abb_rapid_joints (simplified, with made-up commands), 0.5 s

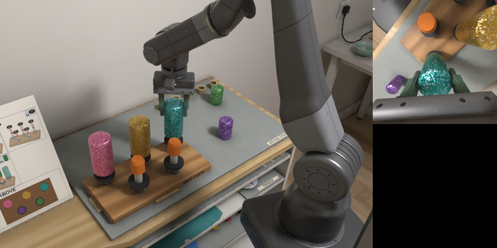R joints -37 33 94 0 53 57, 461 221 177, 0 0 -100, 34 94 0, 56. Torso joints 532. Base. Camera -401 497 839, 74 -27 -62, -32 -95 3
MoveAbsJ [-37.1,33.5,93.6,-0.2,53.1,57.0], v10, fine, tool0;
g_MoveTo 56.0;
Set_torso [531.8];
Set_base [0.0,0.0,0.0];

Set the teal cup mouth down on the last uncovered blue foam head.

MoveAbsJ [-37.0,34.6,94.3,-0.2,51.1,57.0], v30, fine, tool0;
g_MoveTo 54.0;
Set_base [0.1,-0.2,0.0];
